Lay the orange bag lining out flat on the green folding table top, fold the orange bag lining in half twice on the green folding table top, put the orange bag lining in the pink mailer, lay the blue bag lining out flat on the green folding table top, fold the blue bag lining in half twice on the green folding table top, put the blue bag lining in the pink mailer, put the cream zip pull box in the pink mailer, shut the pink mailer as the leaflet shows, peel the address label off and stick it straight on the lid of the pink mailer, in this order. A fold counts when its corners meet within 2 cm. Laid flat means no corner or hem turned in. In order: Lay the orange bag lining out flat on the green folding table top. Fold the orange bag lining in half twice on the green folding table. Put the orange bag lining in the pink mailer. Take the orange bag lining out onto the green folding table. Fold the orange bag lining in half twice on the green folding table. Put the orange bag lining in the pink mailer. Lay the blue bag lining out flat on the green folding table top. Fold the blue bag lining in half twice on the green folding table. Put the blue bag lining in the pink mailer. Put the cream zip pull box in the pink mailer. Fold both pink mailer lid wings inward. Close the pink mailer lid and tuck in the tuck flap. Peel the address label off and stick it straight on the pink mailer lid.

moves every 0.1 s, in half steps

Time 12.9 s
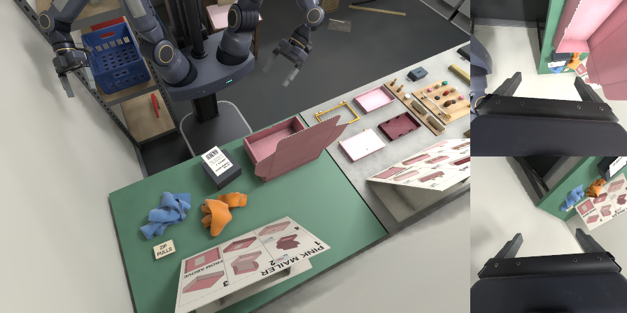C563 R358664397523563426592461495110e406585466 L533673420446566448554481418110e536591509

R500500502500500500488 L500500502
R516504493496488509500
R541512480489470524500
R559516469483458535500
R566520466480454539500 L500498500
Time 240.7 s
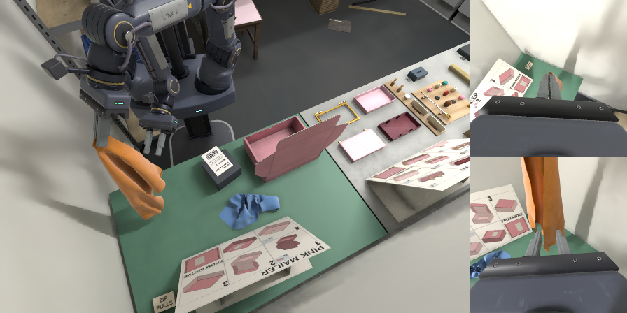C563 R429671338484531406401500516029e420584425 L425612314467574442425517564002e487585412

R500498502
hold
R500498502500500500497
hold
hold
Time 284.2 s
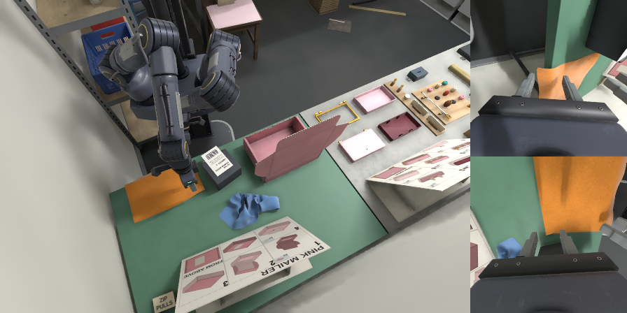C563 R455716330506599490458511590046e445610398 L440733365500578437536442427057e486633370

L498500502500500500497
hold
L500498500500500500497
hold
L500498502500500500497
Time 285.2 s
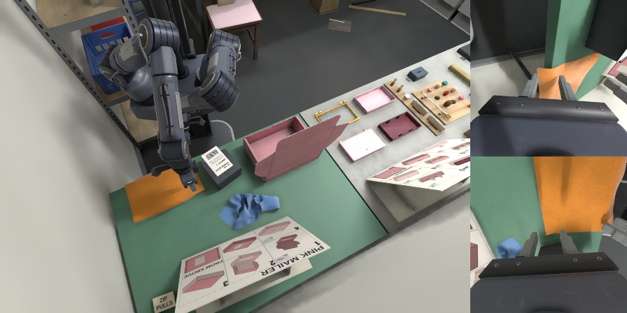C563 R455716330506599490458511590046e445610398 L440733365500578438536442427042e486633370

L500498502500500500497
L498498502
L498498502500500500497
hold
L500498502500500500497
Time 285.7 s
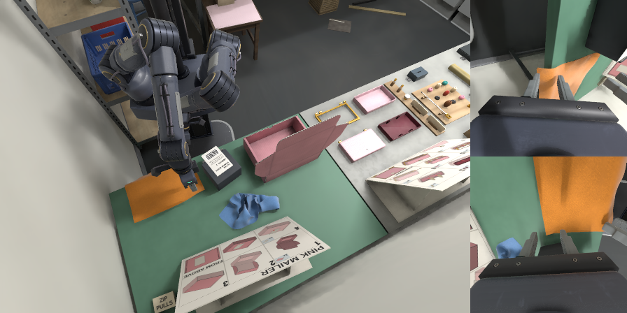C563 R455716330506599490458511590046e445610398 L440733365500578438536442427036e486633370

hold
L498500502500500500497
hold
L498500502498500500497
hold
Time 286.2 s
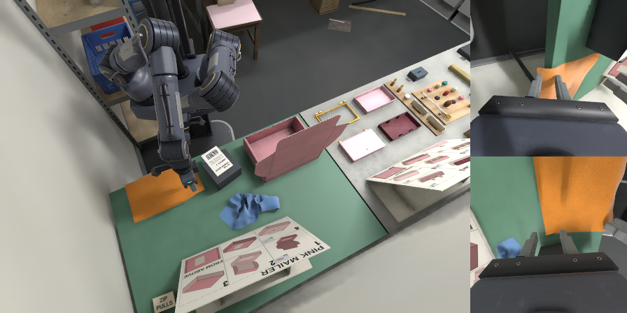C563 R455716330506599490458511590046e445610398 L440733365500578438537442427027e486633370

L500498502500500500497
L500498500
L500498500500500500497
hold
L498500502500500500497
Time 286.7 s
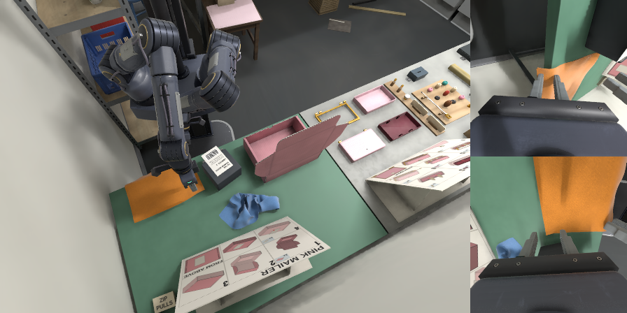C563 R455716330506599490458511590046e445610398 L440733365500578438537442427021e486633370

L498500502
L498498502500500500497
L500498502
L500498502500500498497
hold
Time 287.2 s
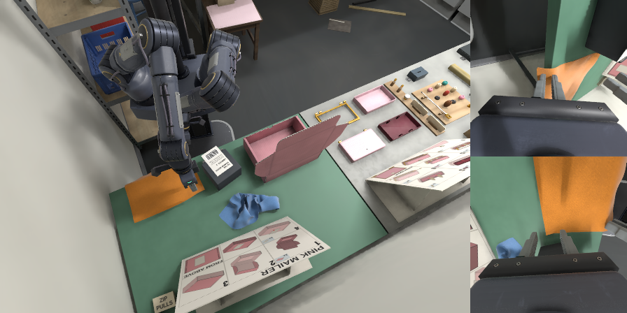C563 R455716330506599490458511590046e445610398 L440733365500578438536442427012e486633370

L498500500500500500497
hold
L500500502500500500497
hold
L500498502500500500540
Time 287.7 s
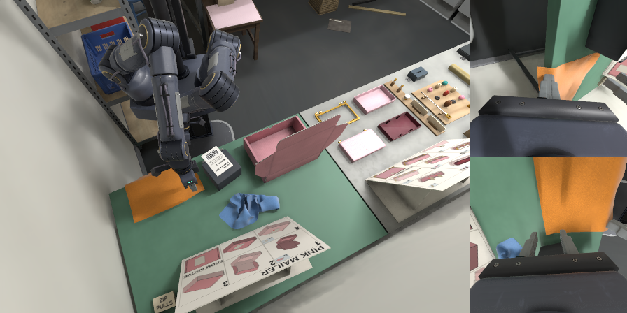C563 R455716330506599490458511590046e445610398 L440733365500578438536442427000e486633370

L498492504500500500540
L497486506500500500540
L497484506498500500540e504492502
L497484506498500500540e506494501
L497488506500500500540
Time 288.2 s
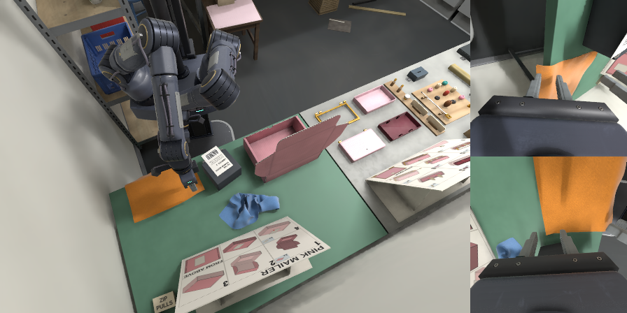C563 R455716330506599490458511590046e445610398 L440731366500578437536442427037e486632371

L497492506500500500539
hold
L498500504
L498506504
L498514502
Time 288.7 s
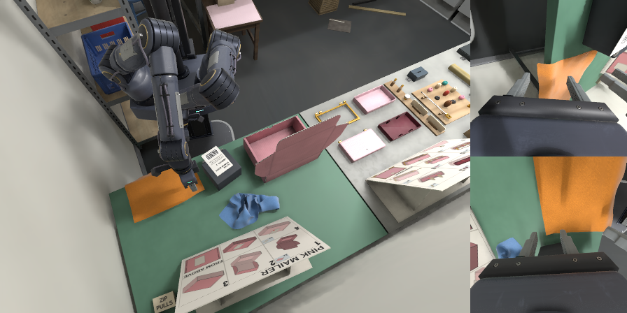C563 R455716330506599490458511590046e445610398 L439730367500578437536442427076e486632371

L502526498
L503536494
L507530485
L510520481
L512508479
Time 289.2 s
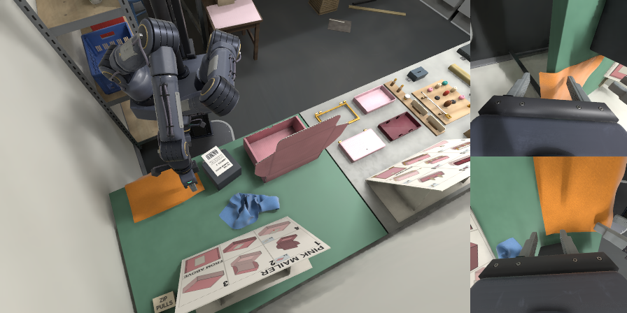C563 R455716330506599490458511590046e445610398 L441737364500578437536442427076e486637369

L510502479
L507492485
L501484494
L498478502
L499478506
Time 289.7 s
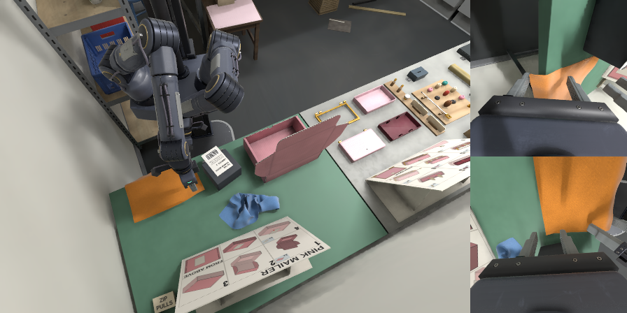C563 R455716330506599490458511590046e445610398 L442735360500578437537442427076e489634370

L498476504
L500476500
L502476496
L501480494
L503482492
